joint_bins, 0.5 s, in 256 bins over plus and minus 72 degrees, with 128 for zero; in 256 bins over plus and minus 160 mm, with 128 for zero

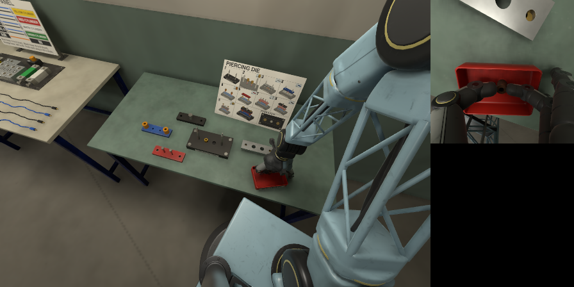R joints -31 26 -3 143 9 11 72, 400 180 33, -1 0 -100, 61 -79 0, 15, tips 0 -21 158, 30 99 175, 0 17 159, -30 95 176. Torso joints 487. Camera -3 239 822, 43 27 -86, 53 -85 0

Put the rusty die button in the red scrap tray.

129 131 129 128 129 125 127 27 128 123 130 128 128 128 128 135 131 128 128 128 128
